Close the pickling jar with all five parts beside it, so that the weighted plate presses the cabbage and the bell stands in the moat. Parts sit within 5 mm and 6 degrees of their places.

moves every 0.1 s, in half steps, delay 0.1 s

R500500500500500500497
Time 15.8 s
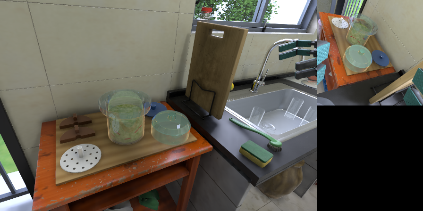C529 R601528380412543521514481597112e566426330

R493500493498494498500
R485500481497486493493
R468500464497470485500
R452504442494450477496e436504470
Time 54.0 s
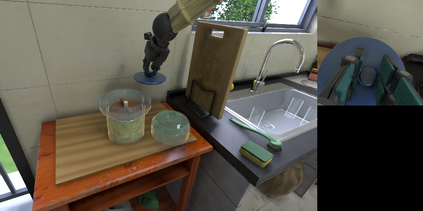C529 R493554432478579557593500536025e596440358

R447488401498460500500e516496493
R441502391500456500500e506500499
R441514389500460502500e490500500
R446524398500466502500e478500500
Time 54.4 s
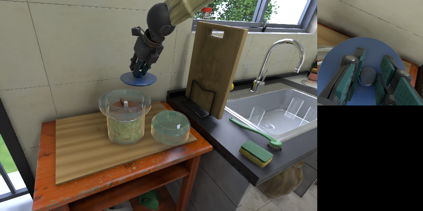C529 R481553410463579548579499561025e596439357

R459528423500478502500e469502502
R477530451500490500500e471504505
R488518475500496500500e483504505
R498506491e493502503
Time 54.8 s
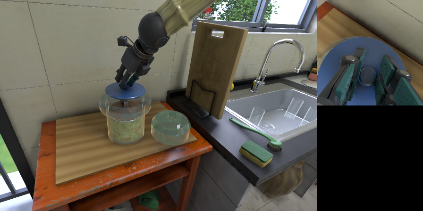C529 R473559396457579543570499571025e590439358

hold
hold
R503510496
R505522495
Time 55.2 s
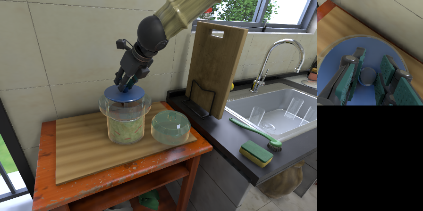C529 R473560396456579543570500571025e590439358

R505524497
R502518498
R502508498
R500500498
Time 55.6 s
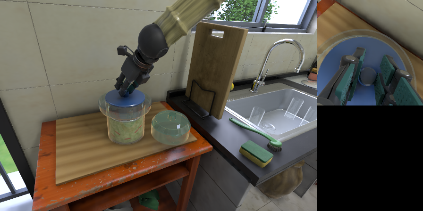C529 R473564396456579543570500571026e589441360

hold
hold
R500502500500500500520
hold
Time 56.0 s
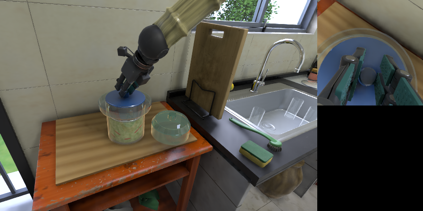C529 R474564396456579543570500571026e589441360

hold
hold
R500488498
R498472498
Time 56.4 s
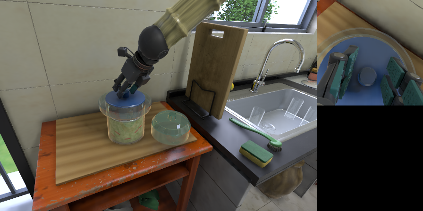C529 R474564396456579543570500571046e589441360

R507460493
R523458486e540482473
R548466482500504500500e557486476
R574486487498510500500e567490480
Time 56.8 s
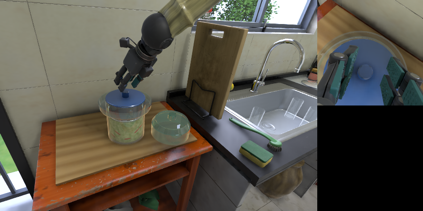C529 R479556393457579544571500571046e597437354

R595508493496514497500e572496485
R608528500496518497500e571504491
R605540505496520497511e563510499
R586540508496518497500e548514507
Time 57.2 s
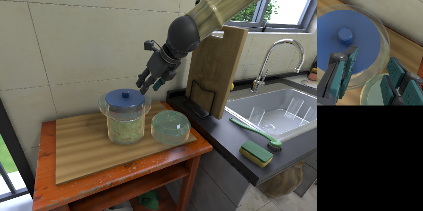C529 R501561393463580546579501562049e612437352

R573540510499516496500e542520514
R569544513499514496511e551538534
R572556519498514498500e552548546
R563564524498512498500e536548545
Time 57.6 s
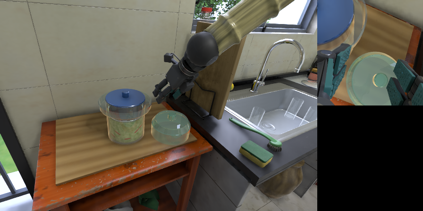C529 R516571396469582549585501553068e624445358

R539558521
R513540517
R502518509
hold
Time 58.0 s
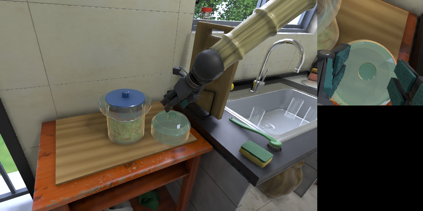C529 R522580399471582549586500551068e627451364

R500498498
hold
hold
R497518508
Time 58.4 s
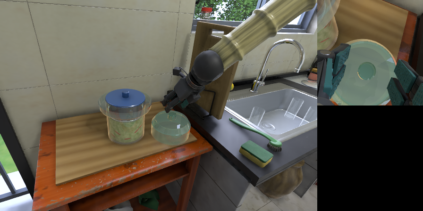C529 R522580399471582549586500550068e626451365

R493534515
R491544515
R494542509e492538541
R497528504
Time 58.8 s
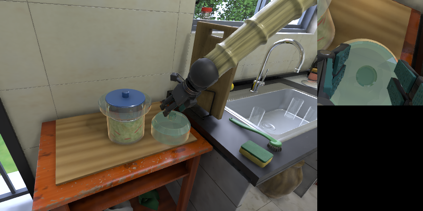C529 R520587402471582549586500550068e623456370

R498516502
hold
hold
hold
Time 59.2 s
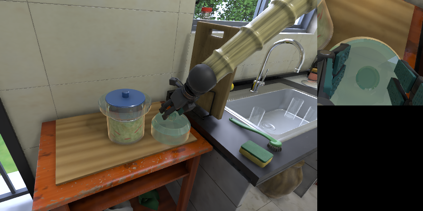C529 R520590403471582550586500550068e623460375

R500500498500500500460
R500500498500500500460
R500500500500500500460
R500498500500500500460
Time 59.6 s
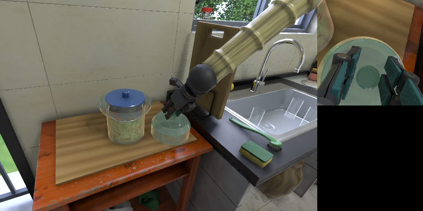C529 R520591403471582549586500550034e623460375

hold
hold
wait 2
R500482500
R500460500501502496500e502468470
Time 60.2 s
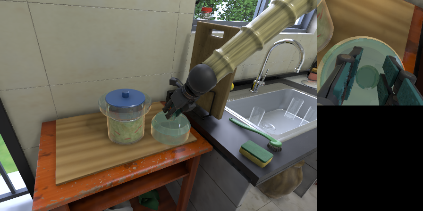C529 R520590403471582549586500550033e623459374

R500428498503502486500e497450451
R500404498503502474500e480428431
R498386498501502464500e476432432
R494378499500500457500e469440437
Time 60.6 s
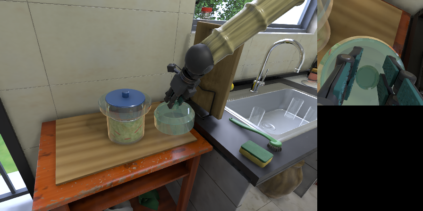C529 R521571403487586550586484549033e620446361

R488376498497496461500e476450443
R480374496497492471500e497472461
R473388493496488489500e539516507
R467406494495486503500e565552543
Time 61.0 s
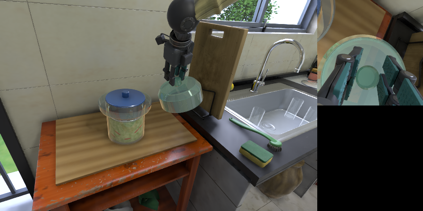C529 R517546401503588547578468554033e620441355

R460424497495486513500e565568557
R444436494496484524500e555576563
R427448488497482530500e541588575
R415470486497480536500e523602586
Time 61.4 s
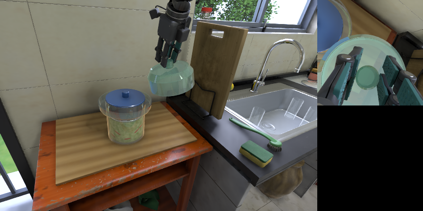C529 R505532400484589544575482564033e632458369

R405494486499482536500e496590579
R393512486500488531500e456542553
R388520481500492522500
R397528477
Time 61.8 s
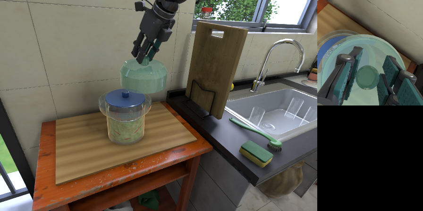C529 R484535399460582541571499571033e624468381

R424532480
R461536491
R490532498e480508510
R500518498e496512509
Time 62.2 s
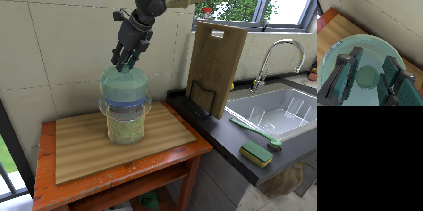C529 R473542397459582541570500571033e612466382

Re502504502
hold
R500494498500500500500
R502500498498500500500
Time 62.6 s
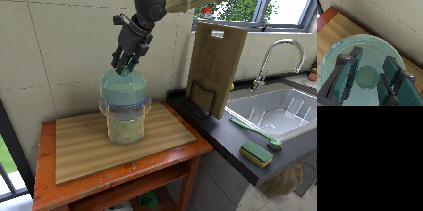C529 R473543396459582540570500571033e612466383

R503510496497500495500
R501518494495500495500
R501526496496500497500
R502532498
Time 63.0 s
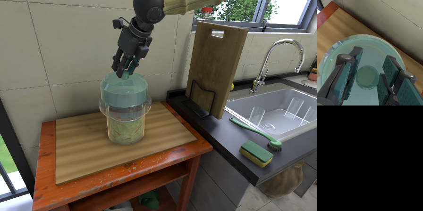C529 R473547396461584538570500571033e610467384

R502532498
R501528496
R499518496
R501508496
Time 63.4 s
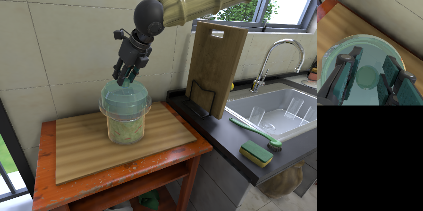C529 R473554396461584538570500571033e609468385

R500502498
hold
R500496498
hold
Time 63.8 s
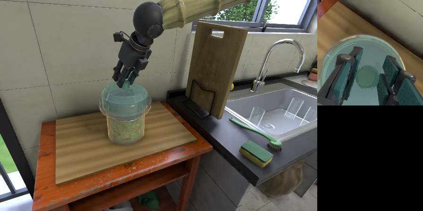C529 R473555396462584538570500571033e608468385

hold
hold
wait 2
R500498498500500500523
hold
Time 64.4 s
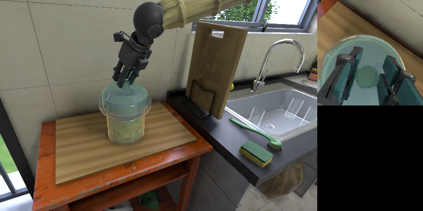C529 R473555396461584538570500571033e608468385

hold
hold
R500494500500500500513
R500476498e509498498
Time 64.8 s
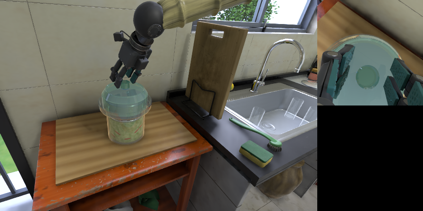C529 R473555396461584538570500571060e609468385

R503456492500500500517e516494493
R513440486e525488486
R520432477500500500518e534486482
R530434469
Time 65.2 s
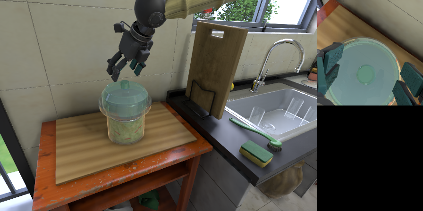C529 R475544394461584538570500571087e614466382

R532442467500500500518
R527454473
R520470481
R508488491500500498500
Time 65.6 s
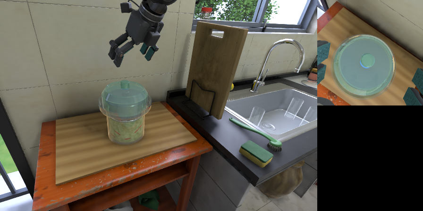C529 R481534388461584538570500571112e621464378

hold
R498500500
hold
hold
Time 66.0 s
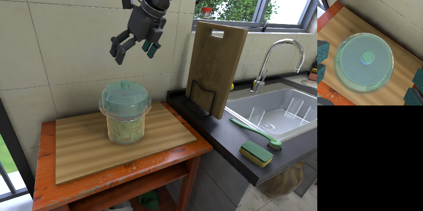C529 R482532387462584538570500571112e622463378

hold
hold
hold
hold
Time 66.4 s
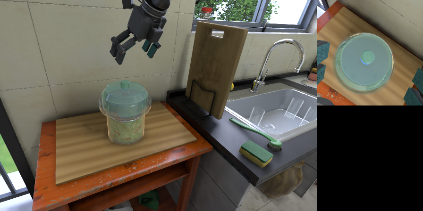C529 R482532387462584538570500571112e622463378

hold
hold
hold
hold
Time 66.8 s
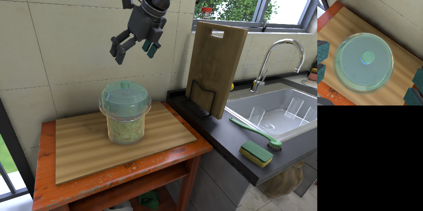C529 R482532387462584538570500571112e622463378

done
